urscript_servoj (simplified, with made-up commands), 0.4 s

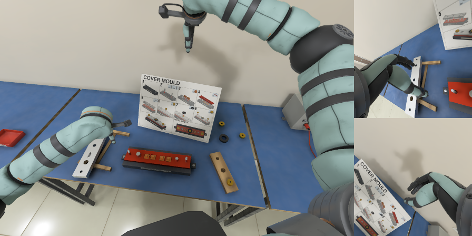R joints 94 54 -62 83 100 -113 105, 601 -209 433, 3 -1 -100, 92 -39 3, 18, tips 12 24 105, 20 55 106, 5 55 106. L joints 50 36 -49 108 64 -123 120, 502 131 170, 2 1 -100, -95 -32 -2, 71, tips 13 2 105, 20 -81 105, 5 -81 105. Torso joints 320. Base. Head -16 45. Camera 100 -22 649, 64 -19 -74, -27 -96 2
right: servoj([1.6491, 0.9467, -1.0807, 1.4566, 1.7400, -1.9806, 1.8401])
right: rq_move(197)
right: set_thumb([0.012, 0.024, 0.105])
right: set_index([0.020, 0.055, 0.106])
right: set_middle([0.005, 0.055, 0.106])
left: servoj([0.8704, 0.6223, -0.8507, 1.8844, 1.1208, -2.1405, 2.1028])
left: rq_move(32)
left: set_thumb([0.013, 0.002, 0.105])
left: set_index([0.020, -0.081, 0.105])
left: set_middle([0.005, -0.081, 0.105])
set_torso([0.320])
set_base([0.000, 0.000, 0.0000])
set_head([-0.2767, 0.7808])

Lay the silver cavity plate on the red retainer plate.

right: servoj([1.6503, 0.9470, -1.0805, 1.4564, 1.7412, -1.9816, 1.8403])
right: rq_move(196)
right: set_thumb([0.013, 0.023, 0.105])
right: set_index([0.020, 0.054, 0.106])
right: set_middle([0.005, 0.054, 0.106])
left: servoj([0.8750, 0.5825, -0.7955, 1.7682, 1.1974, -2.3497, 2.3702])
left: rq_move(31)
set_base([0.000, 0.000, 0.0004])
